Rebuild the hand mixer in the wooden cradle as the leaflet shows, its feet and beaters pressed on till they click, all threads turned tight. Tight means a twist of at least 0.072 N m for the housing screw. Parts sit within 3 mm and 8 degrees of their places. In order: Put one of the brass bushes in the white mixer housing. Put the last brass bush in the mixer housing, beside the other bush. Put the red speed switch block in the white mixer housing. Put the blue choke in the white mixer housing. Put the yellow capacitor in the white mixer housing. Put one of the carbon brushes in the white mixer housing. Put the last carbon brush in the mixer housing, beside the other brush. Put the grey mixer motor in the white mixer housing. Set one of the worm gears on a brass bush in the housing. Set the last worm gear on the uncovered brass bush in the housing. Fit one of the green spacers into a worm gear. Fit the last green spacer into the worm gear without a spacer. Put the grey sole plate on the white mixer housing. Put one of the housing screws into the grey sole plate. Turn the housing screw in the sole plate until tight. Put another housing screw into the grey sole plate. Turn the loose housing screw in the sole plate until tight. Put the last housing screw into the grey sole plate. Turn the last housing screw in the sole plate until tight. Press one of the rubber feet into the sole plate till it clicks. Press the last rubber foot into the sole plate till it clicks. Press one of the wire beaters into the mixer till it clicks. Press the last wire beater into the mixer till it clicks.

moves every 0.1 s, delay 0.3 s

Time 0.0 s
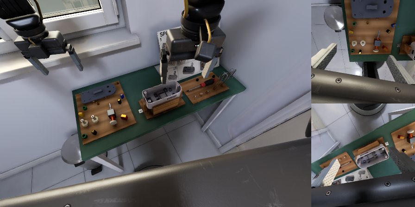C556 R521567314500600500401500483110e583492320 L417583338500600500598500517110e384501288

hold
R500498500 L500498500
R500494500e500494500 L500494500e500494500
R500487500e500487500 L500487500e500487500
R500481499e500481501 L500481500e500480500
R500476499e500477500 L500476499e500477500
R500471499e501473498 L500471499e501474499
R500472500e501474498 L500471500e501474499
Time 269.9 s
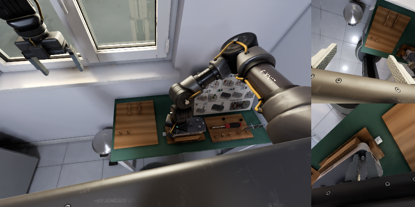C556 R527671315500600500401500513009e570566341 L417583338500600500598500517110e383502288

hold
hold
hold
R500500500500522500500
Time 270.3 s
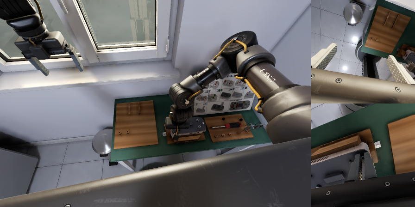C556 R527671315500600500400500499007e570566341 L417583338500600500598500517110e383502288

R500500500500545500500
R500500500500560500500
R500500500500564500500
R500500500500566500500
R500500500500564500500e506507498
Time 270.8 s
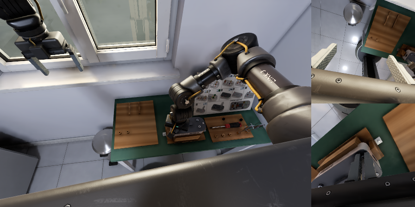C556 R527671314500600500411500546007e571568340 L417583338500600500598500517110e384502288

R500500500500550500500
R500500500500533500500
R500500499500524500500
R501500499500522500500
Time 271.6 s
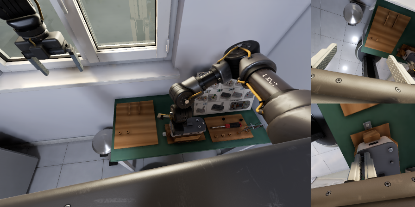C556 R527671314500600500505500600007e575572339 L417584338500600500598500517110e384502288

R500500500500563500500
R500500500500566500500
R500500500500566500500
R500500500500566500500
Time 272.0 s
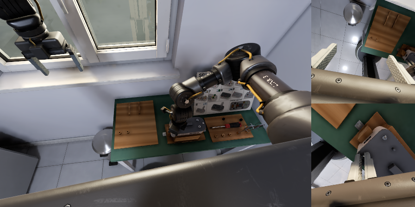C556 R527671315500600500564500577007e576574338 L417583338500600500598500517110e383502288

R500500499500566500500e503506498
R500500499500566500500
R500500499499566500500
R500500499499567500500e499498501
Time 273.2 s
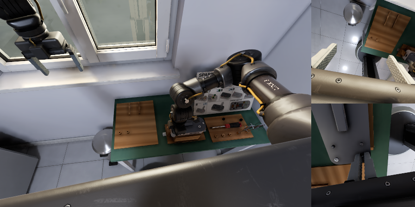C556 R527671314500600500542500409007e578577337 L417583338500600500598500517110e383502288

R500500500500503500500
R500500500500519500500
R500500500500537500500
R500500500500550500500e500500500
R500500500500555500500e497495502
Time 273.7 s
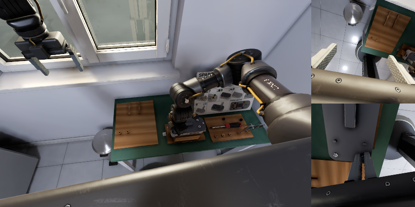C556 R527671315500600500540500408007e578578337 L417583338500600500598500517110e383502288

R500500500500557500500
R500500500500557500500
R500500500500556500500e503506498
R500500500500554500510
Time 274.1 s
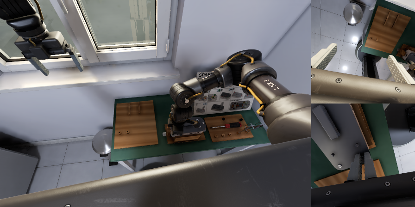C556 R527671315500600500474500403008e578578337 L417583338500600500598500517110e383502288

R500500500500538500507
R500500500500521501500
R500500500500508500500
R500500499500502500500
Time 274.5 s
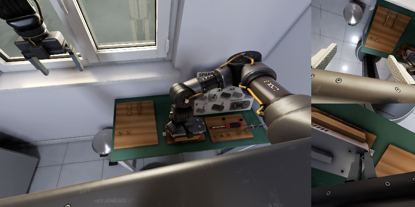C556 R527671315500600500416500445007e579580336 L417583338500600500598500517110e383502288

R500499499500495500500
R500497499500487500500e499493503
R500493500500475500500
R500490500500464500500
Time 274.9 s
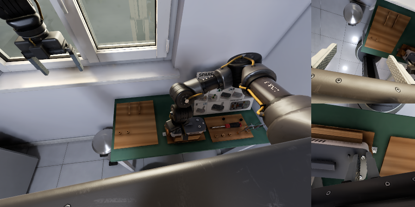C556 R527671315500600501411500455015e579580336 L417583338500600500598500517110e383502288

R500488500500456500500e494479507
R500487500500453500500e491474508
R500486500500452500500e492475507
R500487500500452500500
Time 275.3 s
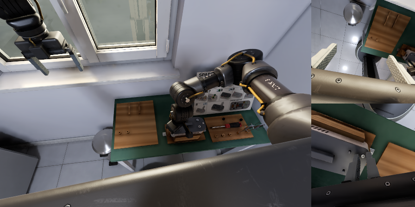C556 R527668315499600500434500425015e578575338 L417583338500600500598500517110e384502288

R500487500500451500500
R502487501500453500500
R509489503500460500500
R519492506500469500500
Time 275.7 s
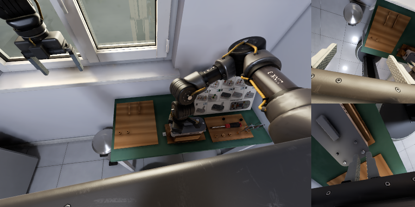C556 R527663314499600500492500400015e576567340 L417583338500600500598500517110e384502288

R537496513500479500500
R553499518500486500500
R564500523500491500500
R566500523501492500515
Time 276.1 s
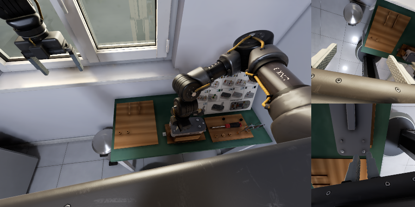C556 R532659316499600499542500409015e585563339 L417583338500600500598500517110e384502288

R568500524501491499500
R566500522500491499500
R565500523500491500500
R566500523500492500500e548489462
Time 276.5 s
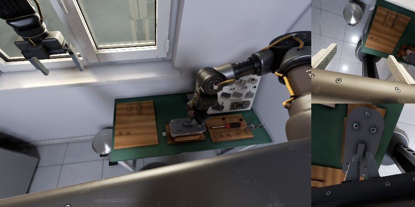C556 R556659325499600500554500416015e612560328 L417583338500600500598500517110e383502288

R567500524501492500500e538490465
R566500524501491500500e532491468
R566503523500491500500e526495471
R563508523500491499500e518500478
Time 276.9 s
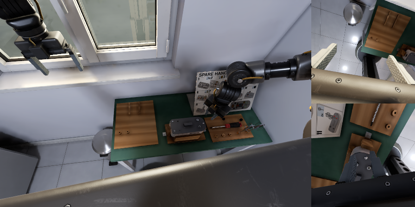C556 R582659334500600500563500423030e631556313 L417583338500600500598500517110e384502288

R554522519500493499500e507508490
R542538514501495499500e498516501
R524547509501497500500
R511546505501498500500
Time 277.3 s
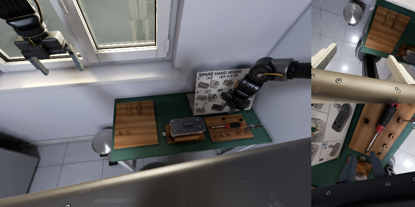C556 R607662343500600500572500431030e638556305 L417583338500600500598500517110e383502288

R501536501
R499523499
R498511499
hold
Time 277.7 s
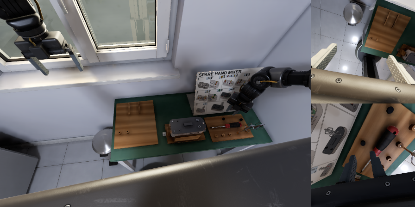C556 R616678346500600500575500433030e635564308 L417583338500600500598500517110e383502287

hold
hold
hold
hold
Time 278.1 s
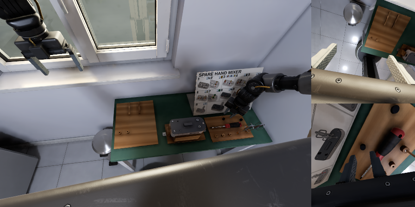C556 R616683346500600500575500434030e634566309 L417583338500600500598500517110e383502288

R500508501
R500517501e494515503
R500529501e489523505
R500534501
R500530500
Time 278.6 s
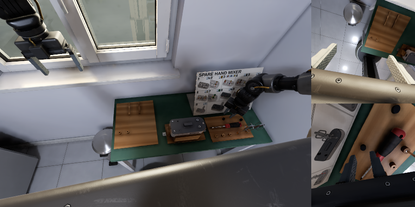C556 R616686346500600500575500433030e633569310 L417583338500600500598500517110e384502288

R500520500
R500509500
hold
hold
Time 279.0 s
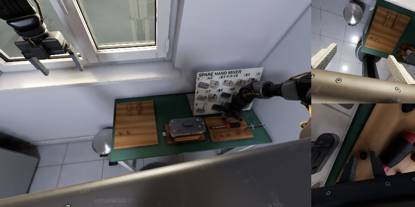C556 R616697346500600500575500433030e628577311 L417583338500600500598500517110e383502287

R500499500500500500470
hold
R500500500
hold
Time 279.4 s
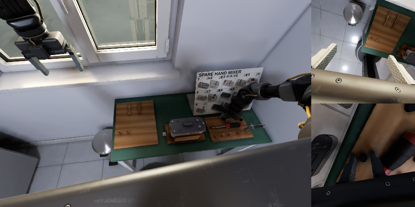C556 R616698346500600500575500433030e628578311 L417583338500600500598500517110e383502288

hold
hold
hold
hold
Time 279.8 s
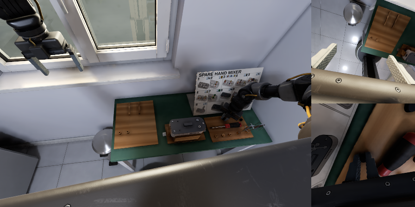C556 R616698346500600500575500433012e628578311 L417583338500600500598500517110e383502288

R500492500
R500483500
R500466500
R500453499
R500442500
R499438499
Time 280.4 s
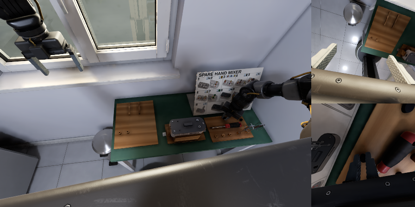C556 R616692346500600500575500433012e631573310 L417583338500600500598500517110e383502288

R493442497
R484450494
R468466488e500483503
R453481482e493492510
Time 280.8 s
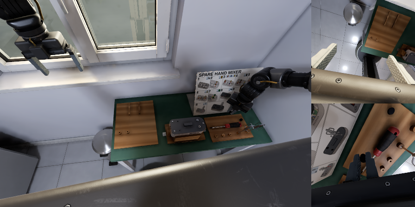C556 R615669346500600501575501433012e639561304 L417583338500600500598500517110e383502288

R441493478e485500519
R437498476499500500500e478506525
R436500476e473505530
R436499476
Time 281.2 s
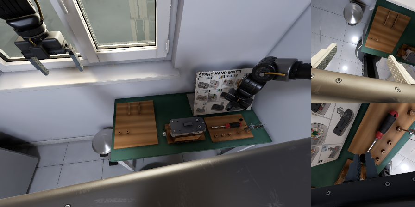C556 R599660340500600501575500433012e637557306 L417583338500600500598500517110e383502288

R436500475
R436500475
R437500475
R436500476e439510536
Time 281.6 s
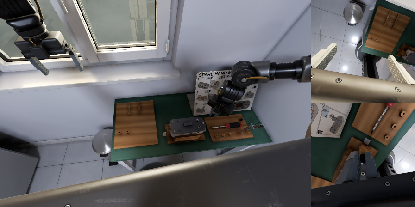C556 R574659331500600500575500433012e625559319 L417583338500600500598500517110e383502288

R438500476e434508533
R443501479
R453508482
R467514487
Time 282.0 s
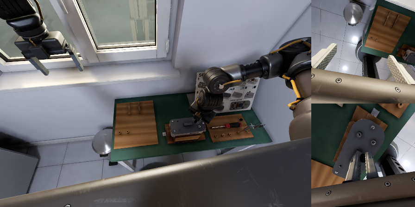C556 R549659321500600500575500433012e602563333 L417583338500600500598500517110e383502288

R483517493
R494514497
R500510499
hold
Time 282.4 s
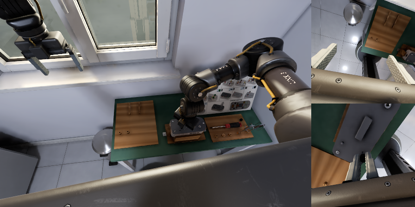C556 R535664316500600500575500433012e586569338 L417583338500600500598500517110e384502288

hold
hold
hold
R500500500
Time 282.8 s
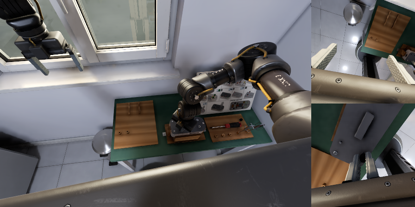C556 R534666316500600500575500433013e585572337 L417583338500600500598500517110e383502288

R500502500
R500504500
R500505500
R500505500
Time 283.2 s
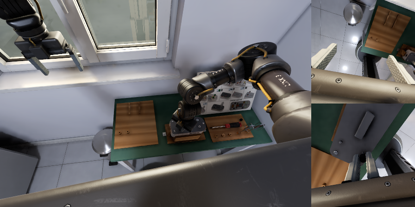C556 R534666316500600500575500433014e585572337 L417583338500600500598500517110e383502288

R501505500
R501505500
R500505500
R500504500
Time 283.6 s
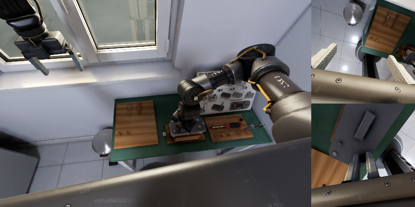C556 R535669316500600500575500433014e585573337 L417583338500600500598500517110e384502288

R500504500
R500503500
hold
R500500500
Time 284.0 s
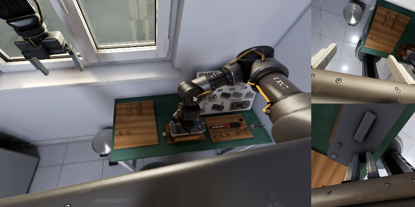C556 R534670316500600500575500433015e585575336 L417583338500600500598500517110e383502288

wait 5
R500502499
R500504499
R500505499
R500507499
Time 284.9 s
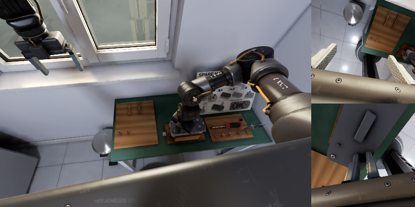C556 R535670316500600500575500433015e586575336 L417583338500600500598500517110e383502288

hold
hold
hold
R500503500
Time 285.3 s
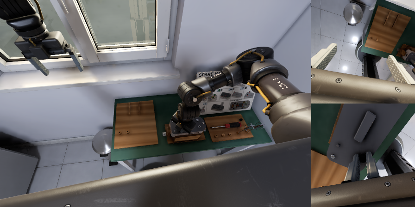C556 R535671316500600500575500433015e586575336 L417583338500600500598500517110e383502288

R500500500
R500499500
hold
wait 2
R500499500500500500510
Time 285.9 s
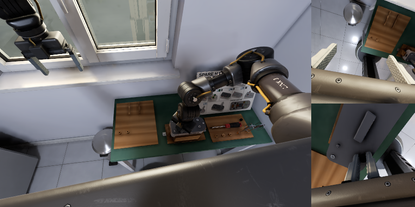C556 R535671316500600500575500433015e586575336 L417583338500600500598500517110e383502287

R500499500500500500507
hold
R500499499
R500495499
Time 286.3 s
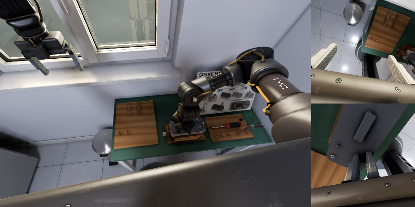C556 R535671316500600500575500433024e586575336 L417583338500600500598500517110e383502288

R500487500
R503478501
R510472503
R525474506
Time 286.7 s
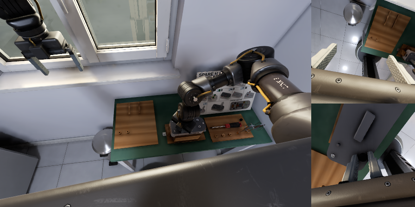C556 R535668316500600500575500433022e586573336 L417583338500600500598500517110e383502288

R541485511
R555495514
R563499516e567487470
R565500516500500500509e564486465
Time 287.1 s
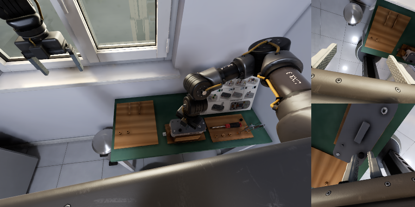C556 R543659318500600500575500433022e597566335 L417583338500600500598500517110e384502288

R565500517
R565500517
R565499516
R566499517
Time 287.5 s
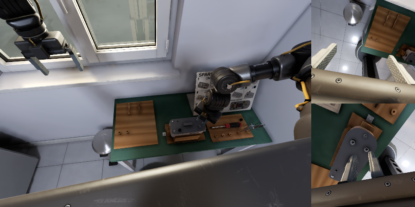C556 R568659324500600500575500433031e621561321 L417583338500600500598500517110e383502288

R566500518
R565500517e526490467
R564500517
R564499517
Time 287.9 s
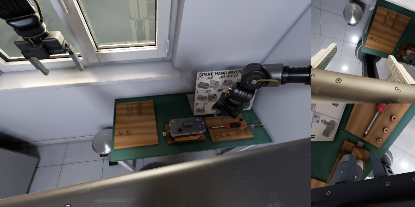C556 R594659331500600500575500433031e639558305 L417583338500600500598500517110e383502288

R566500517
R564502517
R564508517
R556519515
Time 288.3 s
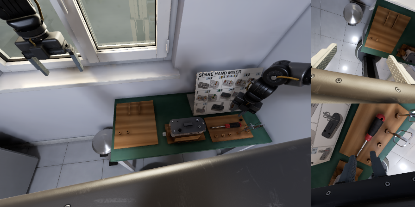C556 R619659338500600500575500433031e646556294 L417584338500600500598500517110e383502288

R543534511
R528544507
R514546504
R504538502
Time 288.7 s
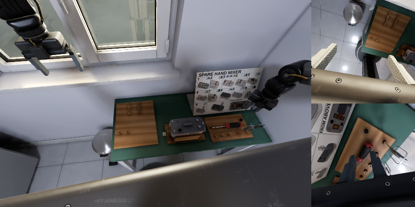C556 R641666343499600500574500433031e645559295 L417583338500600500598500517110e383502288

R500528500e490515510
R499516499e494507507
hold
hold
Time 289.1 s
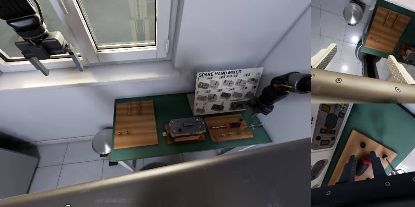C556 R645681344500600499575500433031e640567300 L417583338500600500598500517110e383502288

hold
hold
R499505500
R499511500
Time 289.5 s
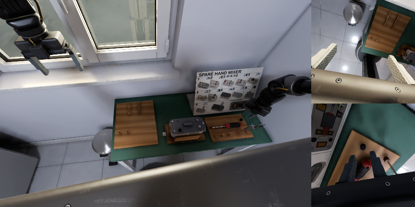C556 R645682344500600500575500433031e639567301 L417583338500600500598500517110e383502288

R499520500
R500526500
R500529500
R500525500
R500518500
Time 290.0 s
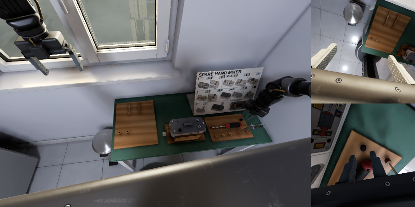C556 R645688344500600500575500433031e636572304 L417583338500600500598500517110e383502288

R500512500
hold
hold
R500500500
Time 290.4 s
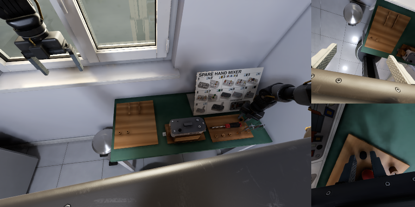C556 R645697344500600500575500433031e632579305 L417583338500600500598500517110e383502288

R500500500500500500470
hold
hold
hold
hold
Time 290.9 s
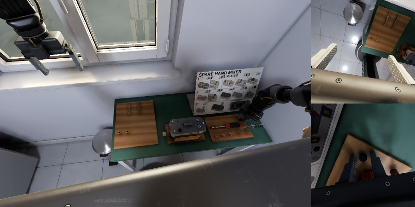C556 R645698344500600500575500433026e632579306 L417583338500600500598500517110e383502288

hold
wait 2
R500493500
R500483500
R500466500
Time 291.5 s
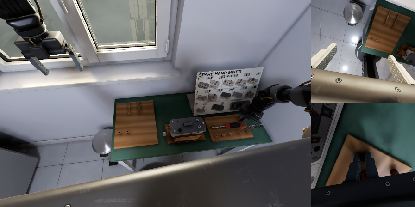C556 R645698344500600500575500433013e632579306 L417583338500600500598500517110e383502288

R500452500
R500441500
R498438499
R492441498
